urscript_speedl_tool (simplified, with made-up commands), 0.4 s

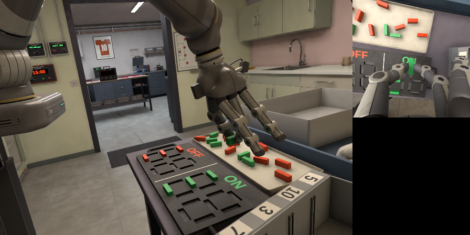R 118 189 533, 24 97 8, 45 -4 -89, 10, tips 0 -18 176, 30 112 168, 0 15 178, -30 110 168. Camera 337, -3 24 97, 99 11 0

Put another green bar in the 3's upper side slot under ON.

speedl(in_tool([-0.175, -0.063, 0.060, -0.04, 0.00, 0.16]), a=5)
rq_move(255)
set_thumb([0.000, 0.000, 0.000])
set_index([0.000, 0.000, 0.000])
set_middle([0.000, 0.000, 0.000])
set_ring([0.000, 0.000, 0.000])
